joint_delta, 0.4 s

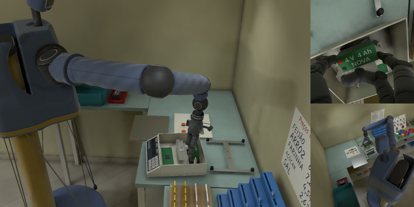R joints 111 64 -132 104 -70 8 -93, 641 -538 87, -12 1 -99, -76 -65 8, 64, tips 0 -76 171, 15 47 181, -15 -26 119. Torso joints 742. Base. Camera -79 -1553 1048, 39 78 -49, 89 -45 -1

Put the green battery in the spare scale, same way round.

R441508543488508473491485t500517501i500470495m500500500 T501 B500500500
